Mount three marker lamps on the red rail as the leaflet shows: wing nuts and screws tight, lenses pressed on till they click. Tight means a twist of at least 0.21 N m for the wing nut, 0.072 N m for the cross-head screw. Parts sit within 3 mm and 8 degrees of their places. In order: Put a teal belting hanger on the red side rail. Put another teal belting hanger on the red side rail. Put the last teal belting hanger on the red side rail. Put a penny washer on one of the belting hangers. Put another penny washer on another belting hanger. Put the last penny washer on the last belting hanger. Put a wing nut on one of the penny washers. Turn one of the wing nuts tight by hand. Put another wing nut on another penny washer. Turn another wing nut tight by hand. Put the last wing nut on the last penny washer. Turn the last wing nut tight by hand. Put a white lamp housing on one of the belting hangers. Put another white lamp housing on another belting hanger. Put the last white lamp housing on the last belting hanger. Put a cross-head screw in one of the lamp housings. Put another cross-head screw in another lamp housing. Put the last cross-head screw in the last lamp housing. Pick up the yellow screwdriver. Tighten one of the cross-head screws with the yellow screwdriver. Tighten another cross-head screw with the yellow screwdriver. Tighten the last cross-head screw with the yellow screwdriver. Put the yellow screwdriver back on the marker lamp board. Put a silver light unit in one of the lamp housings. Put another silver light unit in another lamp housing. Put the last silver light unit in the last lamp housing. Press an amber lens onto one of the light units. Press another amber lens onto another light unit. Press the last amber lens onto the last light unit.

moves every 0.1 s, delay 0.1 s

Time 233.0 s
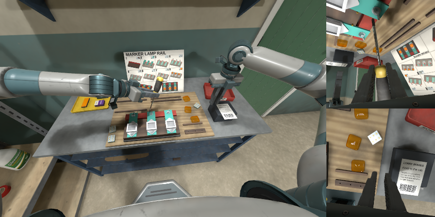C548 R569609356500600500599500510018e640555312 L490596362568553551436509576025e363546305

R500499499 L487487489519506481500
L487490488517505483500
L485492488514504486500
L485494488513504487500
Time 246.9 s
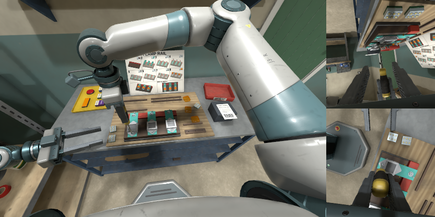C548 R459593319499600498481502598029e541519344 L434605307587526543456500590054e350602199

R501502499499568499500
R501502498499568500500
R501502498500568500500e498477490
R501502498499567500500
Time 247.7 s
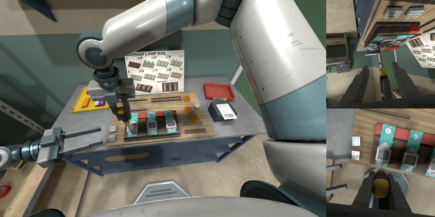C548 R459593320498600500600502505029e541502337 L434605307587526543456500590054e350602199

R501498499500540501500
R501495499500511500500
R501494499500476500500
R501495499500451500500e506520513
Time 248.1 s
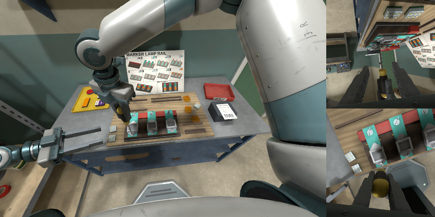C548 R459592319498600501594502465029e539495333 L434605307587526543456500590054e351602199

R501498499500437500500e506527517
R501499499500433500500
R501499498500432500500
R501499498500432500500e501527513
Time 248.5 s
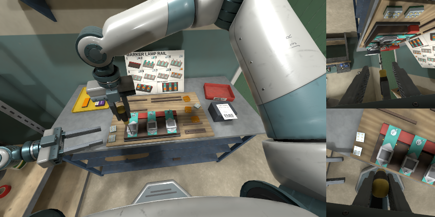C548 R459592319498600499586503551029e542507339 L434605307587526543456500590054e351602198

R502499499501432500500
R502499499501432500500
R501500499500432500500e496524508
R501500499500432500500
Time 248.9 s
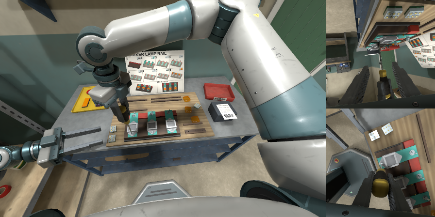C548 R460592319499600498527503596029e542513342 L434605307587526543456500590054e351602198

R501500499500432500500
R501499499501432500500e494519505
R502499499501432500500
R502499499501432500500
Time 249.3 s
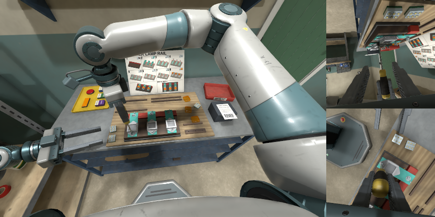C548 R460592319501600498436503576029e540523345 L434605307587526543456500590054e351602198

R501499499500432500500e494516503
R501499499500432500500
R501499500500432500500
R501500499500432500500
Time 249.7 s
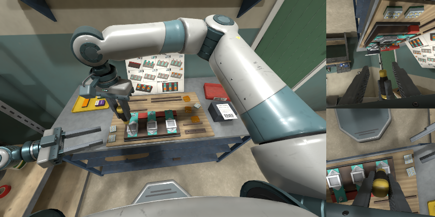C548 R460591319503600499400503500029e539529346 L434605307587526543456500590054e351602198

R501499500500432500500e497513502
R501499499500432500500
R501498499500431500500
R501500499500436500500
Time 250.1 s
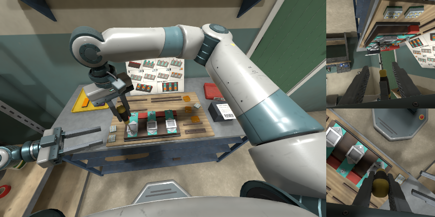C548 R460591319502600501427502431029e538532347 L434605307587526543456500590054e351602198

R501502500500458500500
R501504500500483501500
R501504499500503501500
R502504499500511500500
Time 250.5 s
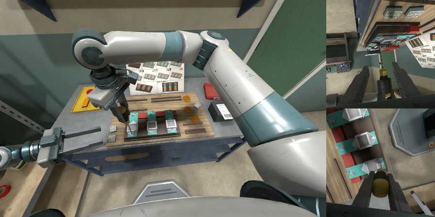C548 R460592319501600502466502406029e537537347 L434605307587526543456500590054e351602198

R502502499501510500500
hold
hold
R501502500
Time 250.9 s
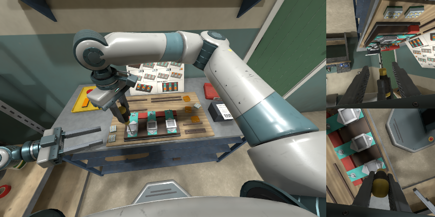C548 R460593319501600502457502410029e538537348 L434605307587526543456500590054e351602199

Re498496499
hold
hold
hold
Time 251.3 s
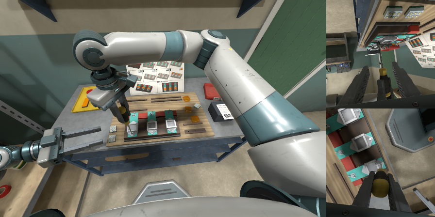C548 R459593319501600502457502410029e538536348 L434605307587526543456500590054e351602199

R501502499500524500500
R501502499500548500500
R501502499500563500500
R501502499500567499500
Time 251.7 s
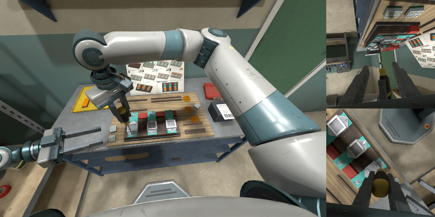C548 R459593319502600501421502439029e538534347 L434605307587526543456500590054e351602199

R501502499500568500500e501488498
R501502499500568500500
R502502499500568500500
R502502500500568500500e504487498
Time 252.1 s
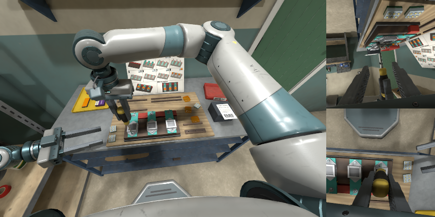C548 R459593319502600499402502519029e539530347 L434605307587526543456500590054e351602199

R502502499500568499500
R502502499500568499500
R502502499500568499500e503483496
R502502499500568500500
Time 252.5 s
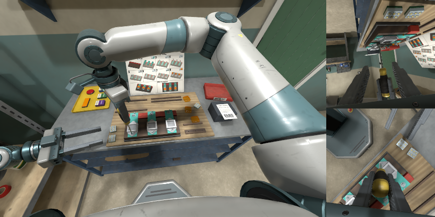C548 R459593319500600498441502581029e540526346 L434605307587526543456500590054e351602199

R502502499499569500500
R502502499499569499500e501481494
R501502499499568499500
R501502498499568499500
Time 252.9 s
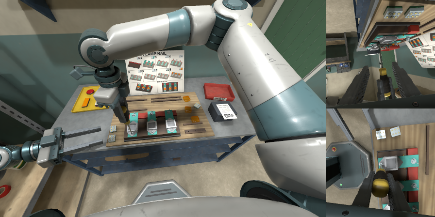C548 R459593320498600498534503594029e542516344 L434605307587526543456500590054e350602199

R501502498500568500500e498477491
R502502498500568500500
R501502498499568500500
R501502498499568500500e495474487
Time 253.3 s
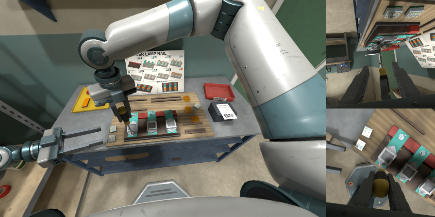C548 R459593320497600500589503546029e542510341 L434605307587526543456500590054e350602199

R501502498499568500500
R501501498500564500500
R501499498500541500500
R501497499500511500500
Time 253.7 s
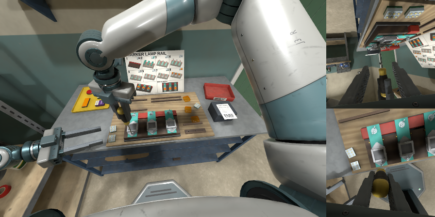C548 R460593319498600502593503463029e540499335 L434605307587526543456500590054e351602199

R501496499500476500500
R501496499500451500500e505520512
R501498499500438500500e506526515
R501499499500433500500
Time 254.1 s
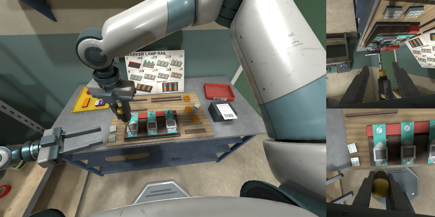C548 R460592319497600500599503510029e542504338 L434605307587526543456500590054e350602199

R501499500500432500500e502527513
R501499499500432500500
R501499499500432500500
R501500499501432500500e497524508
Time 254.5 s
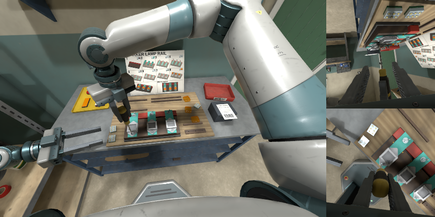C548 R460592319498600498557503582029e542514343 L434605307587526543456500590054e351602198

R501500499501432500500
R501499499501432500500
R501499499500432500500e494519505
R501499500500432500500
